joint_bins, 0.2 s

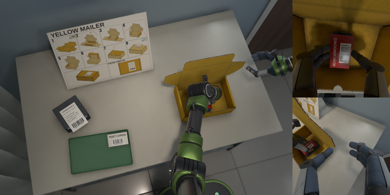R joints 20 27 56 56 -108 10, 654 -230 982, 51 57 -64, 74 -67 -1, 40, tips 0 -29 145, 12 28 147, -12 28 146. L joints -22 18 61 39 -58 97, 566 -26 847, 16 1 -99, 6 -100 0, 49, tips 0 33 145, 12 -34 147, -12 -34 147. Torso joints 778. Base. Camera 158 316 2144, 33 -6 -94, -14 -99 1

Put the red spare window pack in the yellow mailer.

128 128 128 128 128 128 81 128 128 128 128 128 128 128 128 128 128 128 128 128 128 128 70 128 128 128 128 128 128 128 128 128 128 128 128 128
